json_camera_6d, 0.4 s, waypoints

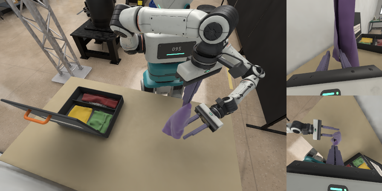R 164 10 474, 2 61 79, -90 36 -25, 3. L 182 171 594, -87 49 -6, -44 -71 55, 37. Base. Camera 780, -2 -61 -79
{"right": {"position": [0.164, 0.010, 0.474], "rotation": [0.438, 0.708, -0.555, -0.899, 0.360, -0.249], "gripper": 0.003}, "left": {"position": [0.182, 0.171, 0.594], "rotation": [-0.229, -0.506, -0.832, -0.440, -0.708, 0.552], "gripper": 0.037}, "base": [0.000, 0.000, 0.000]}

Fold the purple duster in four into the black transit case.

{"right": {"position": [0.164, 0.010, 0.474], "rotation": [0.437, 0.708, -0.555, -0.899, 0.360, -0.249], "gripper": 0.004}, "left": {"position": [0.179, 0.172, 0.592], "rotation": [-0.210, -0.518, -0.829, -0.440, -0.708, 0.553], "gripper": 0.037}, "base": [0.000, 0.000, 0.000]}
